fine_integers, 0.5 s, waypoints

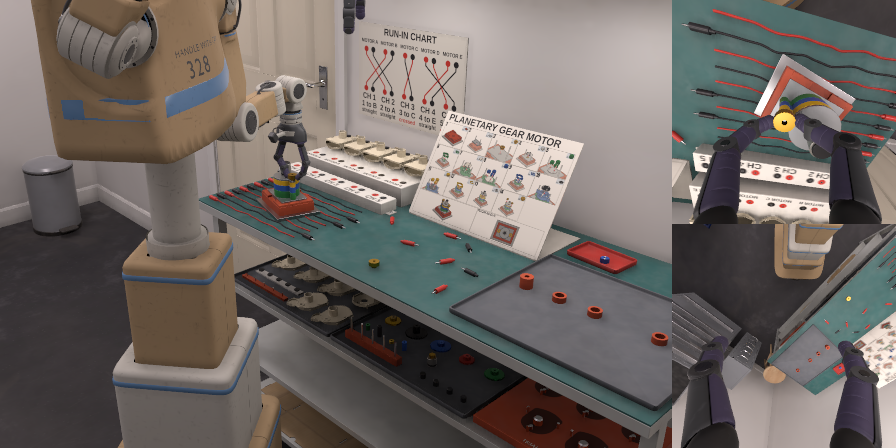R 385 -140 638, 0 0 -100, 0 100 0, 126, tips 0 -74 146, 0 74 147. L 128 564 117, 0 0 -100, -90 43 0, 20, tips 0 19 145, 0 -17 146. Base. Camera 529 -1328 809, -14 91 -40, 99 14 -1
38486,-13993,63831,-1,-31395,45,12610,0,-7439,14612,0,7365,14673,12793,56436,11692,-16799,26540,49,2000,0,1925,14549,0,-1735,14591,0,0,0

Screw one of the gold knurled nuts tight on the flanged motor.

38502,-14008,63833,-2,-31400,47,12610,0,-7436,14613,0,7360,14675,12814,56411,11633,-16837,26516,48,2818,0,2275,14578,0,-2077,14625,-17,8,1
